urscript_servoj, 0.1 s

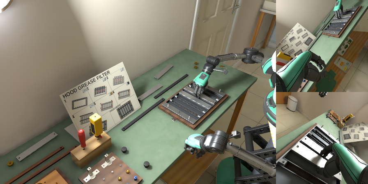R joints 63 66 -53 118 90 -60 -18, 473 -158 41, 2 4 -100, 47 88 5, 32, tips 15 22 124, 24 69 125, 6 69 125, -10 43 56, -22 42 51. L joints 88 88 -62 97 116 -77 -42, 471 405 155, 0 0 -100, -63 78 0, 8, tips 15 -35 124, 24 -58 125, 6 -59 125, -10 -40 66, -22 -39 59. Torso joints 195. Base. Camera 553 1086 991, 20 -76 -62, -97 -26 1
servoj([1.1077, 1.1561, -0.9229, 2.0554, 1.5726, -1.0521, -0.3148]) # right
rq_move(171) # right
set_thumb([0.015, 0.022, 0.124]) # right
set_index([0.024, 0.069, 0.125]) # right
set_middle([0.006, 0.069, 0.125]) # right
set_ring([-0.010, 0.043, 0.056]) # right
set_little([-0.022, 0.042, 0.051]) # right
servoj([1.5351, 1.5439, -1.0831, 1.6922, 2.0219, -1.3478, -0.7315]) # left
rq_move(233) # left
set_thumb([0.015, -0.035, 0.124]) # left
set_index([0.024, -0.058, 0.125]) # left
set_middle([0.006, -0.059, 0.125]) # left
set_ring([-0.010, -0.040, 0.066]) # left
set_little([-0.022, -0.039, 0.059]) # left
set_torso([0.195])
set_base([0.000, 0.000, 0.0000])

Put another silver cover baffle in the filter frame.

servoj([1.0974, 1.1575, -0.9268, 2.0527, 1.5678, -1.0417, -0.3216]) # right
rq_move(210) # right
set_thumb([0.016, 0.033, 0.122]) # right
set_index([0.023, 0.063, 0.124]) # right
set_middle([0.006, 0.063, 0.123]) # right
set_little([-0.021, 0.042, 0.051]) # right
set_index([0.024, -0.058, 0.126]) # left
set_little([-0.021, -0.039, 0.059]) # left
